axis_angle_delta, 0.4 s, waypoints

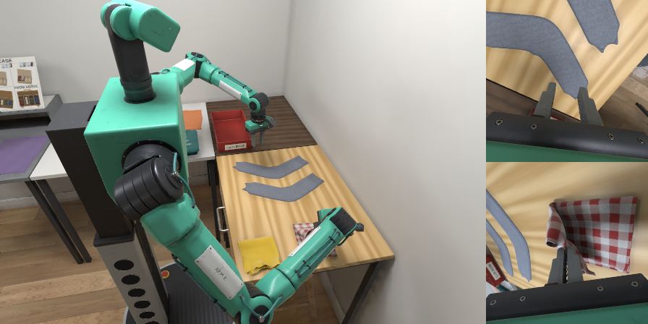R 596 -99 882, 4 55 -83, -9 -83 -55, 3. L 464 363 985, 0 0 -100, -95 -32 -1, 34. Base. Camera 188 -718 1739, 15 77 -62, 98 -19 -1

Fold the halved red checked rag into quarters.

right position: -0.6 -5.0 -4.4; rotation: 1.00 -0.09 0.01 7.9; gripper: 0.5
left position: 0.0 0.0 0.0
base: 0.0 0.0 0.0
